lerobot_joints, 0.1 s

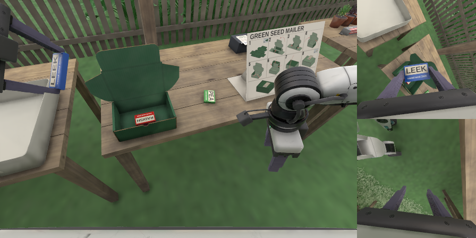R joints 111 50 -125 127 -92 83 -6, 340 -279 927, -5 -27 -96, 98 -19 0, 71. L joints 121 76 -94 136 -101 83 142, 450 288 1147, 65 1 -76, 76 -16 64, 84. Torso joints 401. Base. Head 0 53. Camera 144 0 1362, 61 0 -79, 0 -100 0
{"right_j1.pos": 111.3, "right_j2.pos": 49.6, "right_j3.pos": -125.1, "right_j4.pos": 126.7, "right_j5.pos": -91.5, "right_j6.pos": 83.1, "right_j7.pos": -5.9, "right_grip.pos": 55, "left_j1.pos": 121.1, "left_j2.pos": 75.6, "left_j3.pos": -94.3, "left_j4.pos": 135.7, "left_j5.pos": -101.2, "left_j6.pos": 82.8, "left_j7.pos": 142.0, "left_grip.pos": 65, "t1.pos": 400.5, "forward.pos": 0.0, "left.pos": 0.0, "turn_left.pos": 0.0, "pan.pos": 0.0, "tilt.pos": 52.6}

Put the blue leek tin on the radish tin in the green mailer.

{"right_j1.pos": 111.2, "right_j2.pos": 49.4, "right_j3.pos": -125.0, "right_j4.pos": 126.6, "right_j5.pos": -91.4, "right_j6.pos": 83.1, "right_j7.pos": -5.9, "right_grip.pos": 55, "left_j1.pos": 121.1, "left_j2.pos": 75.9, "left_j3.pos": -94.2, "left_j4.pos": 135.7, "left_j5.pos": -101.1, "left_j6.pos": 82.8, "left_j7.pos": 141.8, "left_grip.pos": 58, "t1.pos": 400.6, "forward.pos": 38.4, "left.pos": 1.3, "turn_left.pos": 5.9, "pan.pos": -0.2, "tilt.pos": 52.6}
